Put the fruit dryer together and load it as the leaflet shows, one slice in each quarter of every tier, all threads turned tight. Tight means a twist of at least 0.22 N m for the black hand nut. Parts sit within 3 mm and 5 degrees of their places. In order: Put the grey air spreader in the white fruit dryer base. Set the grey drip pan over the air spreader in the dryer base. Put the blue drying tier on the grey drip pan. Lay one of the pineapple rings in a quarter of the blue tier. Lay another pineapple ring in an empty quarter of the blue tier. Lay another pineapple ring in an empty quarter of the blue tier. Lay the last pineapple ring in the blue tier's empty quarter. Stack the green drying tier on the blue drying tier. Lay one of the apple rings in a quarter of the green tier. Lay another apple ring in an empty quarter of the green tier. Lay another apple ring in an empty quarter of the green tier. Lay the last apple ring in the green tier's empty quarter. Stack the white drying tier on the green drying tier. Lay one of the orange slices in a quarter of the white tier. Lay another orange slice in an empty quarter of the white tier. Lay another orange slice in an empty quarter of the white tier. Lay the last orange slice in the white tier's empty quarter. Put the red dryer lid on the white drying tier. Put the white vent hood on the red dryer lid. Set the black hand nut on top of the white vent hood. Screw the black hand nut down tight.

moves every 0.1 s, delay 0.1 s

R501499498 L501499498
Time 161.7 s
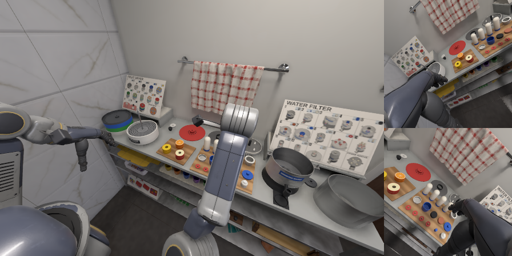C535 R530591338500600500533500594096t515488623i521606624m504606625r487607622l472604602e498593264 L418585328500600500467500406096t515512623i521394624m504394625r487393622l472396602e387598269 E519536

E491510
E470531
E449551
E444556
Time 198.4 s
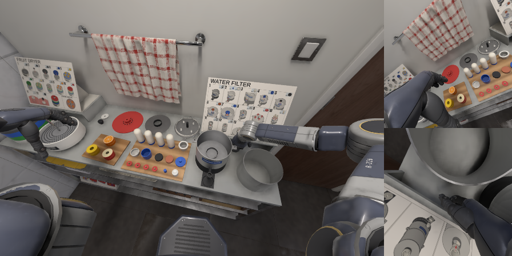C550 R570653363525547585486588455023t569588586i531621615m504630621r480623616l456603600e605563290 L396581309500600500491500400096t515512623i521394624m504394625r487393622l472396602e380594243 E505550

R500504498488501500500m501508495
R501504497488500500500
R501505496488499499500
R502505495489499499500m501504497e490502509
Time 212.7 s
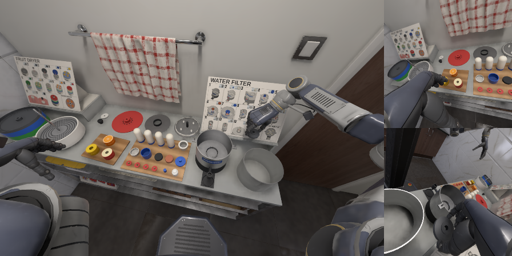C550 R569620344498600502404499471035t515512625i515579626m506543569r490541561l478540555e612559281 L386600298526596505539494408096t515512623i521394624m504394625r487393622l472396602e392601216 E505550

L494522485502483490500e527509476
L495521485503482490500e529509477
L497521485505482490500e533510478
L498521486506481490500e535510481
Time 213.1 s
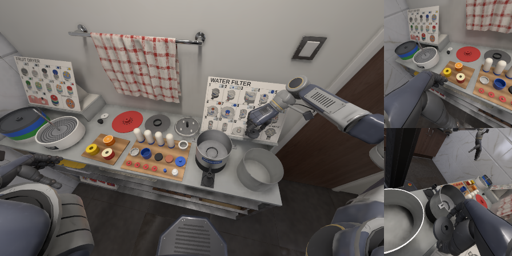C550 R569620344498600502404499471035t515512625i515579626m506543569r490541561l478540555e612559281 L384610292538591517561490421096t515512623i521394624m504394625r487393622l472396602e404605205 E505550

L498520487506481490500e537510484
L499518489507481489500e538510488
L500516491508480489500e539510491
L500514492509480490500e540510494
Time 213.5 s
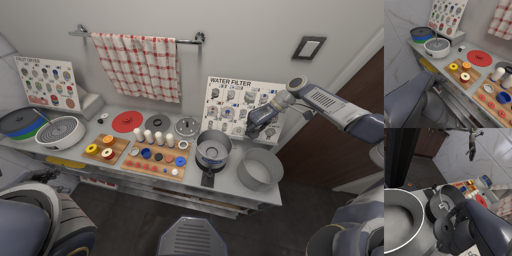C550 R569620344498600502404499471035t515512625i515579626m506543569r490541561l478540555e612559281 L383618288544581539579485441096t515512623i521394624m504394625r487393622l472396602e421610198 E505550

L499512493511480490500e541510498
L499509496512480490500e541510502
L500508501514480489500e539511508
L504511514516483485500e534515516
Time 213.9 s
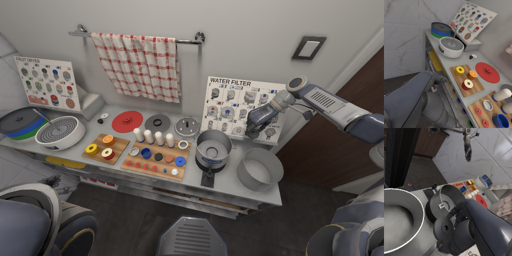C550 R569620344498600502404499471035t515512625i515579626m506543569r490541561l478540555e612559281 L383623288540565565591479465096t515512623i521394624m504394625r487393622l472396602e439615197 E505550

L514516534517489480500e523520526
Rt502505500l501501499 L527519554516498477500e511522532
L537518567515504475500e503521536
L546512572514508476500e500519538
